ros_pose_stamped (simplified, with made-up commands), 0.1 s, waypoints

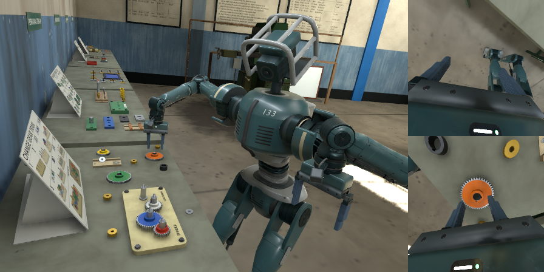R 251 -469 59, 0 1 -100, 83 -56 0, 52. L 272 373 208, -1 0 -100, 0 -100 0, 110. Base. Camera 908 662 607, -61 -72 -34, -78 61 10
right_pose: {position: {x: 0.2508, y: -0.4686, z: 0.0593}, orientation: {x: -0.882, y: -0.470, z: -0.001, w: 0.003}}
right_gripper: {position: 0.0523}
left_pose: {position: {x: 0.2724, y: 0.3726, z: 0.2082}, orientation: {x: 1.000, y: 0.001, z: -0.005, w: 0.000}}
left_gripper: {position: 0.1100}
base: {forward: 0.0000, left: 0.0000, turn_left: 0.000}

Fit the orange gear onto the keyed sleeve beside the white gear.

right_pose: {position: {x: 0.2510, y: -0.4683, z: 0.0595}, orientation: {x: -0.883, y: -0.470, z: 0.000, w: 0.003}}
left_pose: {position: {x: 0.2724, y: 0.3724, z: 0.2081}, orientation: {x: 1.000, y: 0.001, z: 0.000, w: 0.001}}
base: {forward: 0.0001, left: -0.0002, turn_left: 0.000}
